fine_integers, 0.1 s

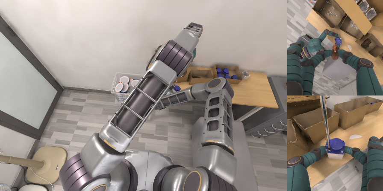R 804 -197 35, 73 -48 -50, -54 -84 2, 57, tips 0 -45 223, 37 135 228, 0 41 224, -37 125 232. L 807 -175 293, 0 3 -100, 68 -74 -2, 18, tips 0 25 230, 37 -124 233, 0 -22 233, -37 -124 232. Camera 45 6 1166, 51 6 -86, 12 -99 0
80365,-19742,3501,23894,-6805,13762,5721,0,-4485,22291,3685,13541,22841,0,4066,22445,-3685,12471,23152,80702,-17527,29331,-29022,-11334,-175,1846,0,2512,23040,3685,-12450,23261,0,-2163,23288,-3685,-12403,23206

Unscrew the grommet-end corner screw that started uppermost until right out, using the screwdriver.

80347,-19729,3498,23865,-6791,13723,4269,0,-2966,21840,3685,14184,22375,0,1719,21598,-3685,12438,23166,80575,-17369,28243,-28427,-12706,-146,398,0,896,22460,3685,-12445,23265,0,552,22215,-3685,-12398,23206
